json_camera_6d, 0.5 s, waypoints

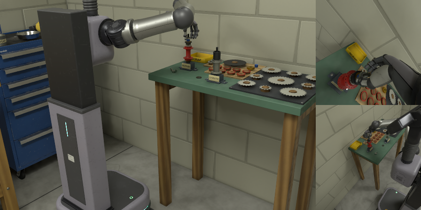R 167 -359 1797, 3 92 38, 66 -31 69, 33, tips 19 16 105, 18 61 105, 3 61 105, -10 62 102. Base. Camera 1390, -3 -92 -38
{"arm": {"position": [0.167, -0.359, 1.797], "rotation": [-0.754, -0.227, 0.616, 0.656, -0.305, 0.691], "gripper": 0.033, "thumb": [0.019, 0.016, 0.105], "index": [0.018, 0.061, 0.105], "middle": [0.003, 0.061, 0.105], "ring": [-0.010, 0.062, 0.102]}, "base": [0.000, 0.000, 0.000]}

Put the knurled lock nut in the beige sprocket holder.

{"arm": {"position": [0.158, -0.358, 1.789], "rotation": [-0.757, -0.227, 0.613, 0.653, -0.307, 0.692], "gripper": 0.031, "thumb": [0.012, 0.018, 0.104], "index": [0.018, 0.061, 0.105], "middle": [0.003, 0.061, 0.105], "ring": [-0.011, 0.061, 0.102]}, "base": [0.000, -0.001, -0.001]}
